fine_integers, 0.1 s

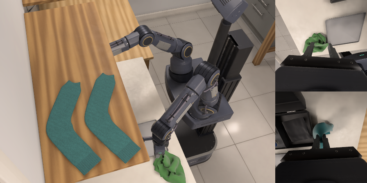R 657 -118 145, 10 0 -99, -3 -100 0, 10. L 427 375 162, 0 0 -100, -27 -96 0, 49. Base. Camera 724 866 1466, -20 -54 -82, -95 30 3
65712,-11838,14513,31362,-466,1637,999,42653,37503,16185,31110,-4204,-64,4891,0,0,0

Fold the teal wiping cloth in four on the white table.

65242,-12081,16640,31332,-1012,1482,531,42641,37509,16189,31108,-4203,-64,4891,0,-3,0
